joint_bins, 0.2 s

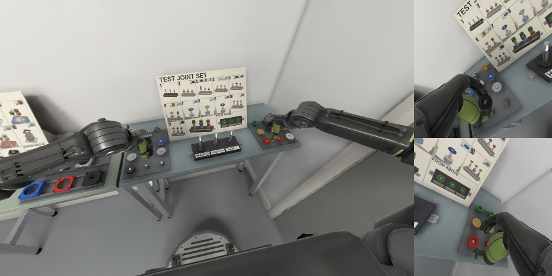R joints 82 78 -92 113 53 -59 57, 478 -377 872, 0 -1 -100, 98 -18 0, 44, tips 15 17 124, 23 76 125, 6 76 125, -10 40 66, -22 39 60. L joints 74 49 -76 129 47 -90 78, 443 153 910, 0 -1 -100, -100 -4 0, 32, tips 15 -22 124, 24 -69 125, 6 -70 125, -10 -41 58, -21 -41 53. Torso joints 365. Base. Head -10 48. Camera 99 -14 1332, 66 -12 -74, -17 -98 0

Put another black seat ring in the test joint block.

127 128 128 128 127 128 129 117 128 128 128 128 128 128 128 128 128 128 128 128 128 128 128 133 101 127 115 128 125 121 46 128 127 128 128 128 128 128 128 128 128 127 127 128 127 127 129 128 128 128 128 128
